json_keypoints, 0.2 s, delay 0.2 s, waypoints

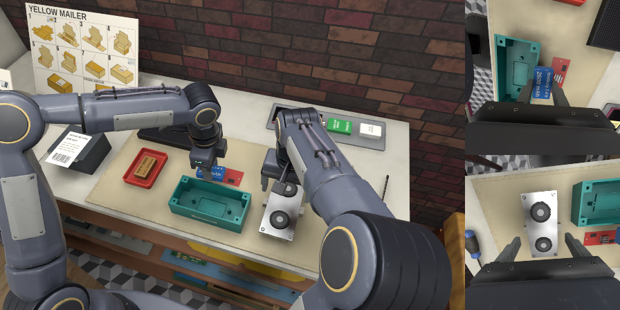R 470 -135 895, 0 0 -100, -5 100 0, 92. L 468 61 894, 1 1 -100, 99 14 1, 37. Base. Camera 69 -184 1542, 56 25 -79, 37 -93 -4
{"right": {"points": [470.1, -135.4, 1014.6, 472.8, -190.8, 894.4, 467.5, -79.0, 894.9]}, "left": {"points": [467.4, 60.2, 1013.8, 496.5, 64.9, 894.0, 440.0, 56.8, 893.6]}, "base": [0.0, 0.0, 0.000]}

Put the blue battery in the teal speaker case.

{"right": {"points": [470.6, -135.5, 1014.6, 472.5, -190.7, 894.3, 468.0, -78.9, 895.0]}, "left": {"points": [408.9, 41.3, 1013.9, 432.4, 42.1, 893.9, 385.3, 40.1, 893.9]}, "base": [0.2, -0.4, -0.001]}
